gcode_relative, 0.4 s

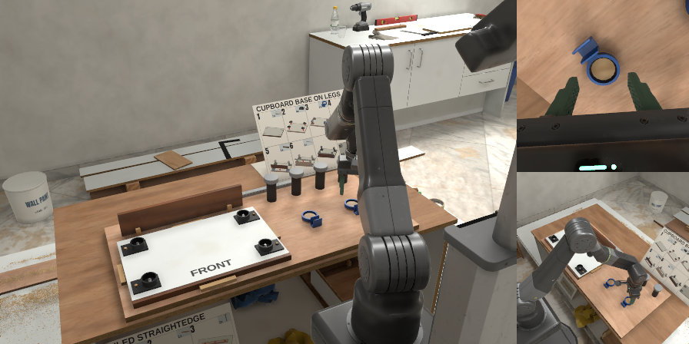R 551 -246 899, 0 0 -100, 52 85 0, 64. Base. Camera -508 520 1671, 81 -33 -48, -39 -92 -3

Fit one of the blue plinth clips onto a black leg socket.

G91 G1 X0.2 Y0.1 Z-11.9 A0.0 B0.1 C-0.5 S63.8
